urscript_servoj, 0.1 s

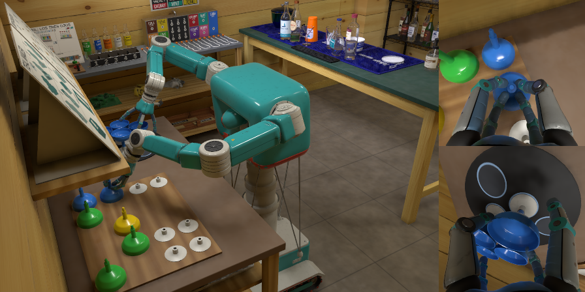R joints 101 80 -90 132 74 -78 6, 446 -295 96, 43 -15 -89, 33 94 0, 76, tips 0 -46 123, 76 0 122, 0 43 123, -77 0 121. L joints 86 32 -71 79 -124 62 6, 653 43 63, 60 -21 -77, 28 -85 45, 19, tips 0 16 123, 18 0 123, 0 -16 123, -17 0 123. Torso joints 319. Base. Camera 796 1289 871, -37 -79 -49, -89 45 -5
servoj([1.7556, 1.3974, -1.5635, 2.3111, 1.2877, -1.3533, 0.1118]) # right
rq_move(101) # right
set_thumb([0.000, -0.046, 0.123]) # right
set_index([0.076, 0.000, 0.122]) # right
set_middle([0.000, 0.043, 0.123]) # right
set_ring([-0.077, 0.000, 0.121]) # right
servoj([1.5040, 0.5621, -1.2318, 1.3722, -2.1643, 1.0866, 0.1095]) # left
rq_move(217) # left
set_thumb([0.000, 0.016, 0.123]) # left
set_index([0.018, 0.000, 0.123]) # left
set_middle([0.000, -0.016, 0.123]) # left
set_ring([-0.017, 0.000, 0.123]) # left
set_torso([0.319])
set_base([0.000, 0.000, 0.0000])

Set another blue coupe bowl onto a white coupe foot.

servoj([1.7560, 1.3977, -1.5633, 2.3109, 1.2887, -1.3536, 0.1116]) # right
rq_move(98) # right
set_thumb([0.000, -0.048, 0.123]) # right
set_middle([0.000, 0.045, 0.123]) # right
servoj([1.5042, 0.5607, -1.2319, 1.3682, -2.1634, 1.0850, 0.1073]) # left
rq_move(236) # left
set_thumb([0.000, 0.012, 0.123]) # left
set_index([0.012, 0.000, 0.123]) # left
set_middle([0.000, -0.010, 0.123]) # left
set_ring([-0.011, 0.000, 0.123]) # left
set_base([0.000, 0.000, -0.0003])
